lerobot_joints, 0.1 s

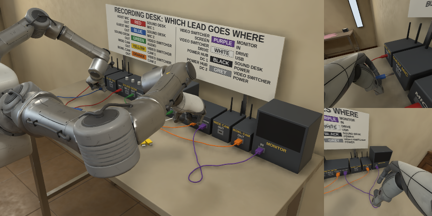R joints 124 119 -120 122 -105 55 -100, 500 -444 1092, 27 33 -91, 77 -64 0, 10, tips 17 32 122, 18 69 124, 7 47 80, -11 43 71. L joints 98 46 -121 78 -107 72 -19, 727 325 894, 43 3 -90, 6 -100 -1, 0, tips 18 -39 122, 19 -62 123, 7 -49 67, -11 -47 60. Torso joints 699. Base. Camera -236 -1012 1609, 65 61 -45, 68 -73 0
{"right_j1.pos": 124.5, "right_j2.pos": 119.0, "right_j3.pos": -119.5, "right_j4.pos": 122.2, "right_j5.pos": -105.2, "right_j6.pos": 55.4, "right_j7.pos": -99.7, "right_grip.pos": 10, "right_thumb_x.pos": 16.6, "right_thumb_y.pos": 32.1, "right_thumb_z.pos": 122.2, "right_index_x.pos": 18.4, "right_index_y.pos": 69.0, "right_index_z.pos": 123.8, "right_middle_x.pos": 7.2, "right_middle_y.pos": 47.4, "right_middle_z.pos": 79.7, "right_ring_x.pos": -10.7, "right_ring_y.pos": 43.4, "right_ring_z.pos": 71.2, "left_j1.pos": 98.3, "left_j2.pos": 46.0, "left_j3.pos": -120.7, "left_j4.pos": 78.3, "left_j5.pos": -107.5, "left_j6.pos": 71.8, "left_j7.pos": -18.9, "left_grip.pos": 0, "left_thumb_x.pos": 17.9, "left_thumb_y.pos": -39.5, "left_thumb_z.pos": 121.8, "left_index_x.pos": 19.1, "left_index_y.pos": -62.2, "left_index_z.pos": 123.2, "left_middle_x.pos": 7.2, "left_middle_y.pos": -49.2, "left_middle_z.pos": 67.5, "left_ring_x.pos": -10.7, "left_ring_y.pos": -46.8, "left_ring_z.pos": 59.7, "t1.pos": 699.0, "forward.pos": 0.0, "left.pos": 0.0, "turn_left.pos": 0.0}

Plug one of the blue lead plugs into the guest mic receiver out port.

{"right_j1.pos": 124.5, "right_j2.pos": 119.0, "right_j3.pos": -119.5, "right_j4.pos": 122.2, "right_j5.pos": -105.1, "right_j6.pos": 55.4, "right_j7.pos": -99.7, "right_grip.pos": 9, "right_thumb_x.pos": 17.1, "right_thumb_y.pos": 32.0, "right_thumb_z.pos": 122.2, "right_index_x.pos": 18.4, "right_index_y.pos": 69.0, "right_index_z.pos": 123.8, "right_middle_x.pos": 7.1, "right_middle_y.pos": 47.5, "right_middle_z.pos": 79.8, "right_ring_x.pos": -10.7, "right_ring_y.pos": 43.3, "right_ring_z.pos": 71.6, "left_j1.pos": 98.3, "left_j2.pos": 46.0, "left_j3.pos": -120.7, "left_j4.pos": 78.2, "left_j5.pos": -107.6, "left_j6.pos": 71.8, "left_j7.pos": -18.9, "left_grip.pos": 0, "left_thumb_x.pos": 17.9, "left_thumb_y.pos": -47.7, "left_thumb_z.pos": 118.9, "left_index_x.pos": 20.9, "left_index_y.pos": -53.1, "left_index_z.pos": 119.1, "left_middle_x.pos": 7.2, "left_middle_y.pos": -48.8, "left_middle_z.pos": 67.4, "left_ring_x.pos": -10.7, "left_ring_y.pos": -46.0, "left_ring_z.pos": 60.4, "t1.pos": 699.1, "forward.pos": 0.0, "left.pos": 0.1, "turn_left.pos": 0.0}
